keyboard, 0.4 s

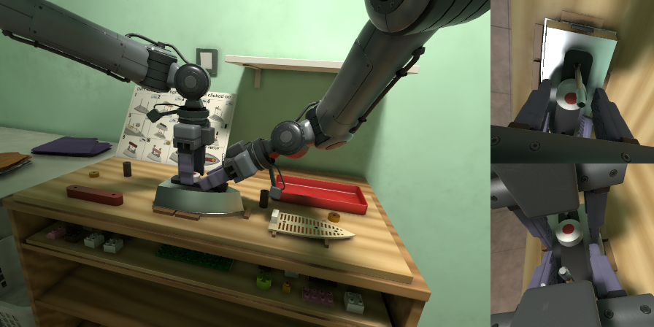R -67 229 557, -81 55 20, 23 0 97, 44. L -108 222 568, 0 100 0, 24 0 97, 52. Base. Camera 321, 2 31 95, 100 -7 0

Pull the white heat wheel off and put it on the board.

L> w1 x40
